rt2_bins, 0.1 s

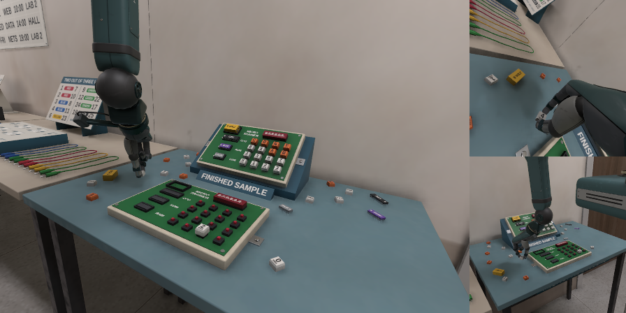R 422 255 50, 2 -3 -100, 81 59 0, 7, tips 15 30 124, 16 59 125, 6 44 73. Base. Camera 63 -249 272, 82 50 -29, 53 -85 5

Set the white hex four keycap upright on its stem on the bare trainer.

0 122 108 130 128 128 117 244 128 128 128 128 128 128 128 128 128 128 128 128
